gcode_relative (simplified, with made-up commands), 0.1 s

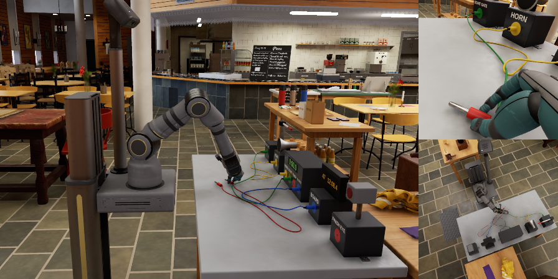R 432 223 12, -30 49 -82, 85 53 0, 3, tips 13 28 104, 13 49 105, 5 37 62. Base. Camera 208 -1354 588, 7 97 -23, 100 -7 2

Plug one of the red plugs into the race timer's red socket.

G91 G1 X0.0 Y0.0 Z0.0 A0.0 B0.0 C0.0 S0.0
M100 (thumb) -1.0 -5.7 3.3
M100 (index) -1.8 7.2 3.2
